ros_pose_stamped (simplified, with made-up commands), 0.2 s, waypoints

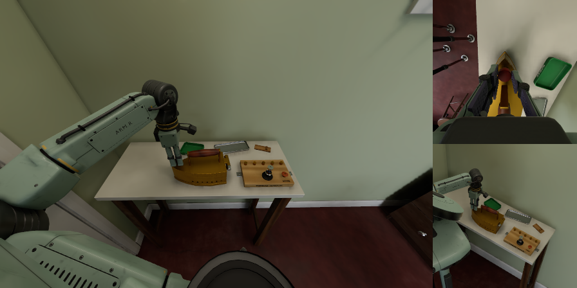R 529 308 120, 0 0 -100, 88 48 0, 26. Base. Camera 234 31 521, 70 28 -66, 37 -93 0
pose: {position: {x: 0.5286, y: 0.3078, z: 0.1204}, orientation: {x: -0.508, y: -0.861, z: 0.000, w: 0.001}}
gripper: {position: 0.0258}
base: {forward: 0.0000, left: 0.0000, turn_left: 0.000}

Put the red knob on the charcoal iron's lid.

pose: {position: {x: 0.5288, y: 0.3069, z: 0.1194}, orientation: {x: -0.719, y: -0.695, z: 0.001, w: -0.001}}
gripper: {position: 0.0216}
base: {forward: 0.0001, left: 0.0001, turn_left: 0.000}
